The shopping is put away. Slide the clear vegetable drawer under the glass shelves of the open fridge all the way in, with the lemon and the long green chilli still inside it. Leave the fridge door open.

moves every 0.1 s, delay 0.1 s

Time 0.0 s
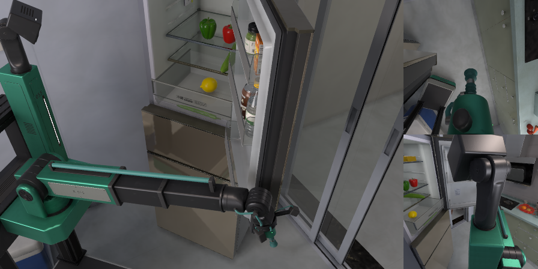C540 R554749410532594489539476411040e515709423

hold
R498500500500501500500
R494499500501502499500
R485498500503504498500
R476497500505507497500
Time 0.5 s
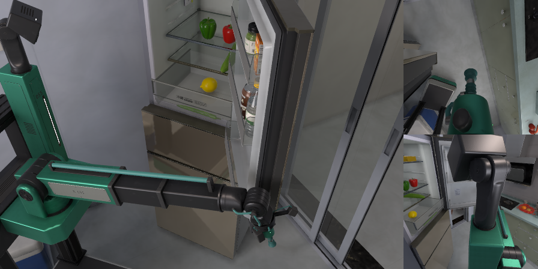C540 R551749410533594490536477410040e512709423

R467496501506509496500
R459495502508511496500
R453494506508512496500
R449493511508512497500
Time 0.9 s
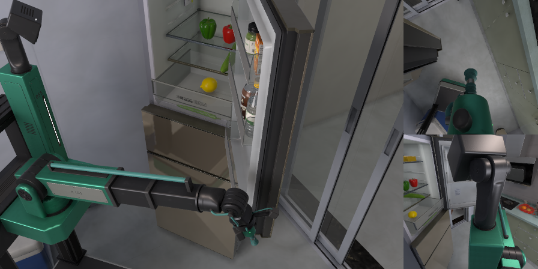C540 R534747411538592494520486403040e493708423

R450493517507511497500
R452492523505509497500
R457492529503506497500
R461492536502504497500
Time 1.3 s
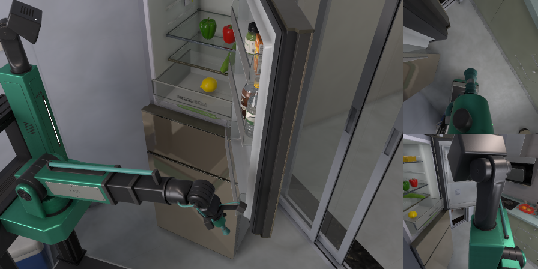C540 R513743422542591496506493400040e470706432

R468492540501501497500
R474492545500499497500
R479492549500497498500
R484493551500494498500
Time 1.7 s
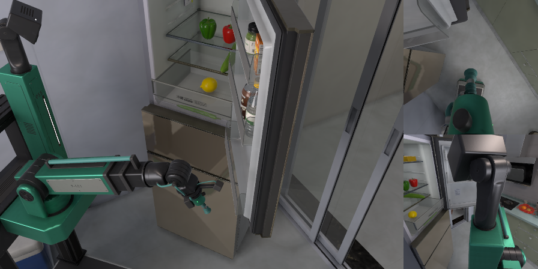C540 R501740442546589497506493400040e456705449

R488493552499492498500
R491494553500492498500
R494494552501491499500
R495495552501490500500
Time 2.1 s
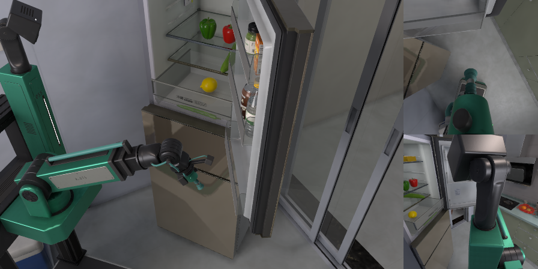C540 R497737465548588502518492402040e451704466

R496495552502490498500
R497495555504488496500
R497496554505487495500
R498497553507487494500
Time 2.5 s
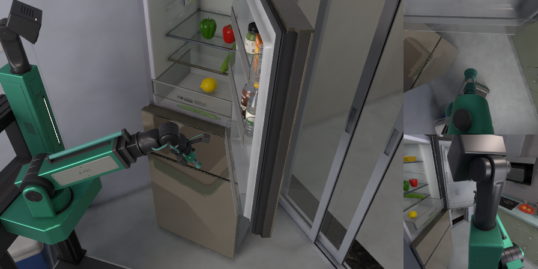C540 R496735488551585514534495406040e449704481

R498497552510486493500
R498497549511486493500
R498498546512487494500
R497499546514488495500
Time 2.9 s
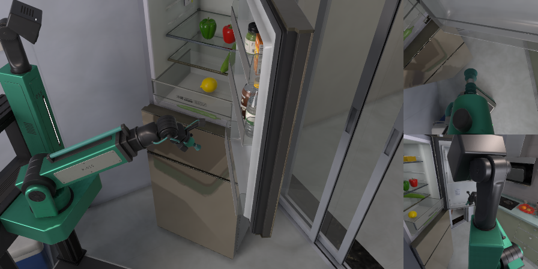C540 R496734510554576537553504415040e447706489

R496499543514489495500
R496499543514489496500
R496499542515489496500
R495499544516489496500
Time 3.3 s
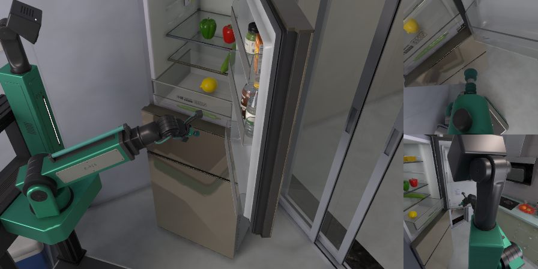C540 R495734530551561561567517427040e447712496

R493501545516491496500
R492501547516491496500
R491501548515492495500
R490502550515494493500
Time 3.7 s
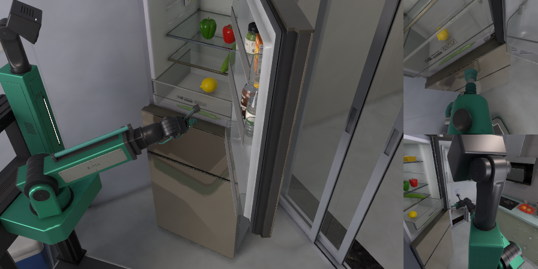C540 R492734550545541579577527442040e447720505

R488502552513496491500
R488502550511498490500
R489503546508499491500
R492503540504499493500
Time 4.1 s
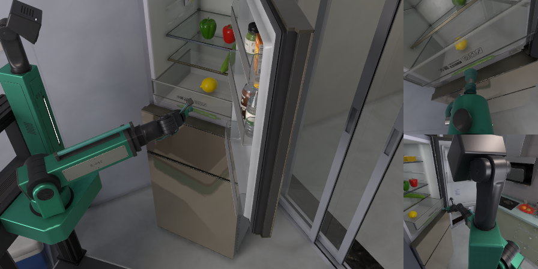C540 R487735572546521586583524449040e443728520

R495502533502499495500
R498502526501500497500
R501501519500500498500
R502500512500499499500
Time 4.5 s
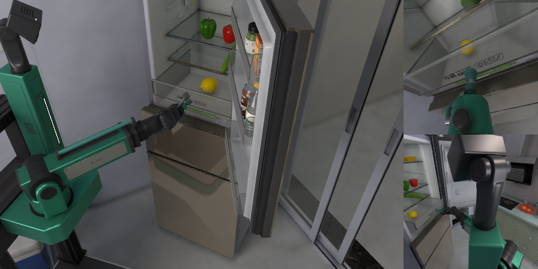C540 R486736585547517586584520450040e442730530

R502500505
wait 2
R500500500
R501500502
R501500503
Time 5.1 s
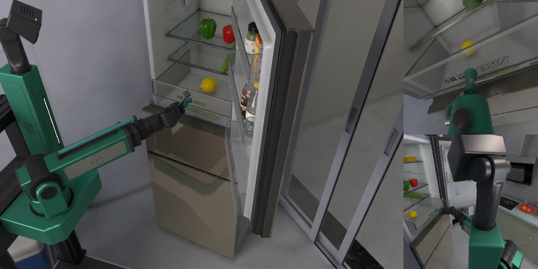C540 R487736586547517587585520451040e444730531

R503500506
R504500509
R505500511
R506500511
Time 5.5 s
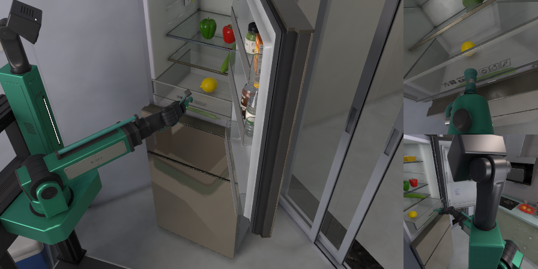C540 R488736589546517587585520451040e445730535

R508499513
R509499516
R511500521
R512500524
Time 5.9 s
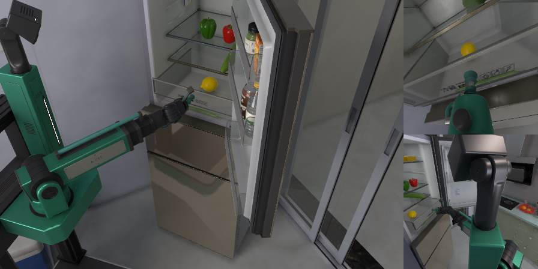C540 R492736595547517587585520451040e449730540

R514500526
R514500526
R513500524
R511500521
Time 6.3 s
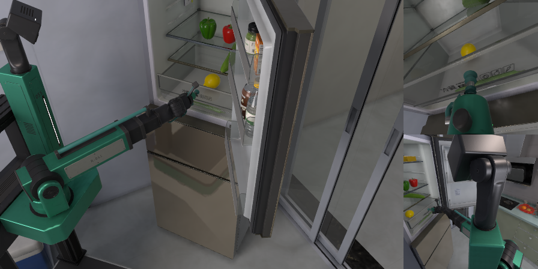C540 R497736605547517587585520451040e455730550

R509500517
R507500513
R505500510
R504500508
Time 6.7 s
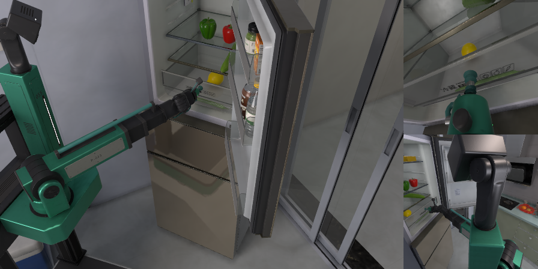C540 R500736612547517587585520451040e458730555

R504500507
R504500507
R504500506
R503500505
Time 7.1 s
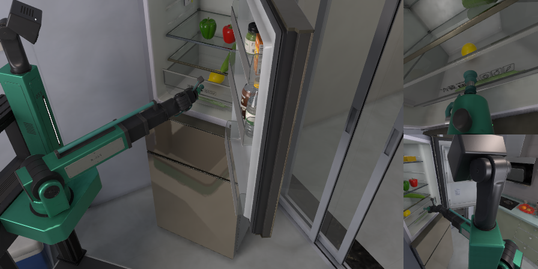C540 R502736614547517587585520451040e460730557

hold
hold
hold
hold
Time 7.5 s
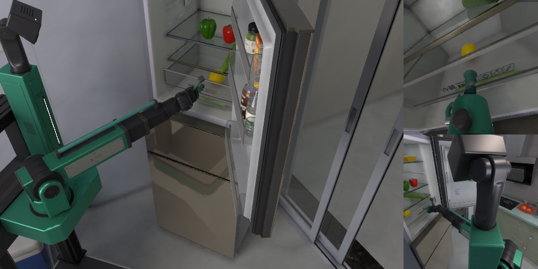C540 R502736615547517587585520451040e460730558

R502499503
R503499504
R503500505
R503500505
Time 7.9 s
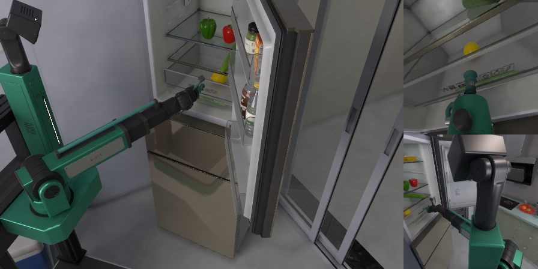C540 R503736616547517587585520451040e461730559

R503500506
R500500500
hold
R502500501
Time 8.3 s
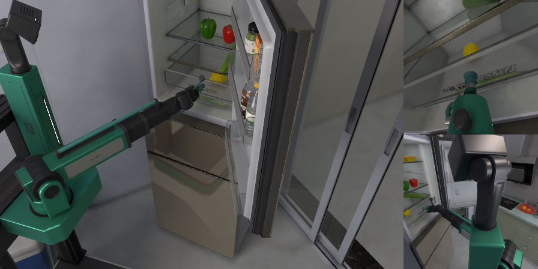C540 R502736616547517587585520451040e460730559

hold
hold
hold
R501499501
R499499497
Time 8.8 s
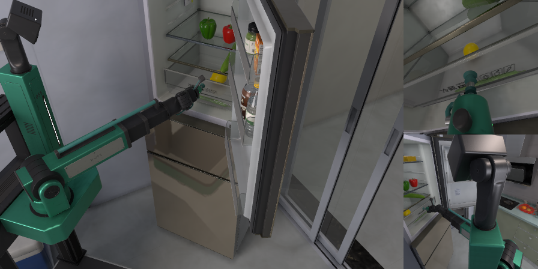C540 R503736616547517587585520451040e461730559

R497500492
R493500484
R488500475
R482500465
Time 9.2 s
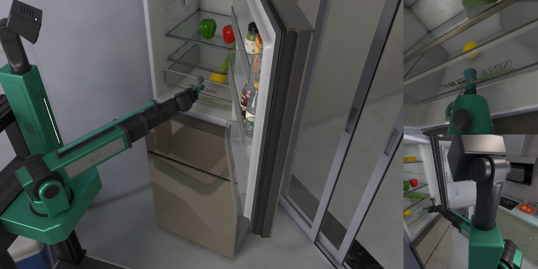C540 R500736611547517587585520451040e457730552

R479500458
R477500454
R478500457
R481500464
